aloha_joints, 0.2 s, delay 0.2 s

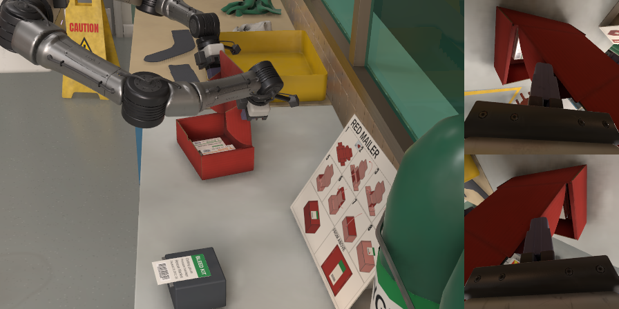R joints 69 37 -74 71 107 -79 18, 603 -198 984, -16 54 -82, 11 -82 -56, 0. L joints 64 33 -77 102 73 -58 91, 530 33 982, 17 -54 -82, 38 -73 57, 0. Torso joints 397. Camera 413 -1868 1827, 8 86 -50, 100 -8 1
[1.125, 0.577, -1.346, 1.784, 1.274, -1.015, 1.589, 0.00, 1.202, 0.651, -1.288, 1.239, 1.870, -1.385, 0.319, 0.00, 0.397]

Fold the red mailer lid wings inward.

[1.069, 0.575, -1.371, 1.883, 1.162, -1.004, 1.700, 0.00, 1.133, 0.746, -1.286, 1.404, 1.855, -1.329, 0.361, 0.00, 0.396]
